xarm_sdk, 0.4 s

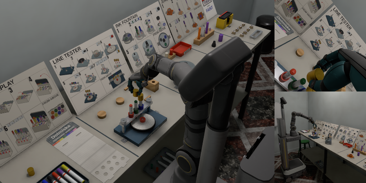R 459 -159 1039, 0 0 -100, 100 2 0, 20, tips 13 22 104, 21 55 105, 6 55 105. Base. Camera -263 685 1920, 51 -60 -62, -77 -64 -1
arm.set_servo_cartesian([458.6, -158.7, 1039.1, 179.8, 0.0, 90.9])
arm.set_gripper_position(213)
arm.move_thumb(13.0, 22.2, 104.3)
arm.move_index(20.6, 55.2, 105.4)
arm.move_middle(5.8, 54.8, 105.4)
base.move(0.0, 0.0, 0.0)

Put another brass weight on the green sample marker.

arm.set_servo_cartesian([459.1, -159.3, 1022.7, 179.8, 0.0, 90.9])
arm.set_gripper_position(60)
arm.move_thumb(13.0, 29.8, 102.9)
arm.move_index(20.0, 51.3, 104.4)
arm.move_middle(5.6, 50.9, 104.2)
base.move(0.0, 0.1, 0.0)
